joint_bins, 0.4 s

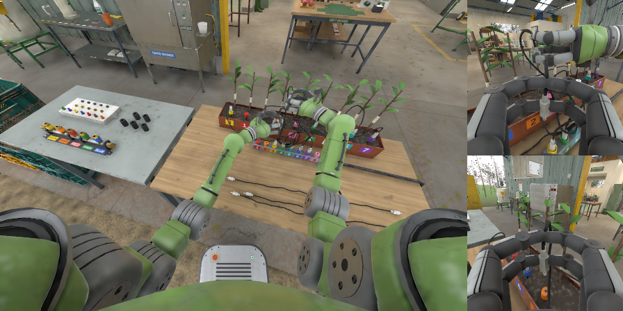R joints 23 5 57 45 92 -68 37, 740 -262 1098, 86 51 -7, 52 -85 9, 0, tips 22 -6 129, 18 6 132, -18 10 129, -18 -14 130. L joints -26 3 43 57 72 -34 37, 652 -200 1045, 62 -78 -1, -78 -62 -2, 0, tips 18 7 129, 18 -5 129, -18 -11 128, -18 11 127. Torso joints 688. Base. Head 0 55. Camera 106 -2 1524, 57 0 -82, 0 -100 0

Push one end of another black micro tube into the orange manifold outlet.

117 153 74 112 161 166 69 0 128 128 128 128 128 128 128 128 128 128 128 128 127 163 47 131 214 148 26 0 128 128 128 128 128 128 128 128 128 128 128 128 128 128 128 128 128 128
